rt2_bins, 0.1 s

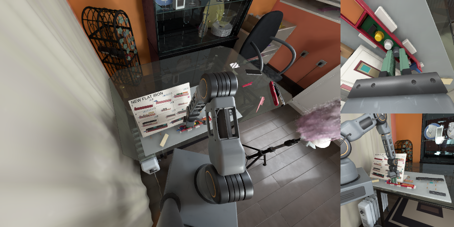R 420 125 40, 0 0 -100, -100 -7 0, 14. Base. Head 12 58. Camera 7 180 828, 52 11 -85, 21 -98 0

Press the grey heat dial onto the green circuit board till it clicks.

0 128 128 128 128 128 127 191 128 128 128 128 128
